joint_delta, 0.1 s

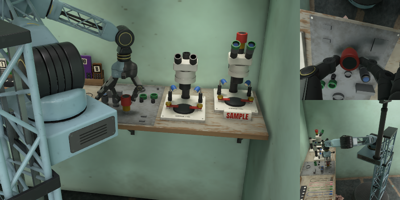R joints -82 73 -69 114 -99 -64 19, 559 325 85, 0 0 -100, -71 71 0, 43, tips 0 -35 176, 30 122 159, 0 31 178, -30 122 159. Torso joints 605. Base. Camera -305 -753 717, 62 66 -43, 73 -69 -1

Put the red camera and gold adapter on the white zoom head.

R498497497501496498502484t500521493i500492506m500468487r500492507 B500500500
